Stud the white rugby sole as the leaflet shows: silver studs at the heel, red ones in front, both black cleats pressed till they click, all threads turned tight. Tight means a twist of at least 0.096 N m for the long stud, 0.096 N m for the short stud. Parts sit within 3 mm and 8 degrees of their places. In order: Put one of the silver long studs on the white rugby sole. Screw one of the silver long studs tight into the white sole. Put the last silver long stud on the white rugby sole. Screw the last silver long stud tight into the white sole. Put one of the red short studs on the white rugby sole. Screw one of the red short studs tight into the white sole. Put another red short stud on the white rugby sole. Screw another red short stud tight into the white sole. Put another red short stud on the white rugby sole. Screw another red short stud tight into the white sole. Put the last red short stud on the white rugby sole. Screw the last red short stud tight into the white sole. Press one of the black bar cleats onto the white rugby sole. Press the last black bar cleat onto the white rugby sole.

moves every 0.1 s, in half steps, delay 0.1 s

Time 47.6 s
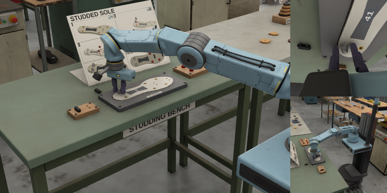C527 R470678607499600500592500460026e539622564

R499498488500394498500
R503502490500394498500
R503502490500394500500
R505498489500394500500
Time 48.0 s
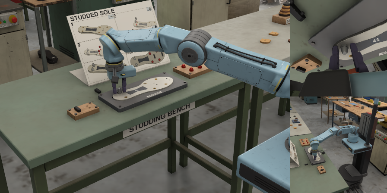C527 R470678605500600500588500547026e540618563

R507498491500394500500
R509500493500394500500
R512500495500394500500
R510500497500394500500
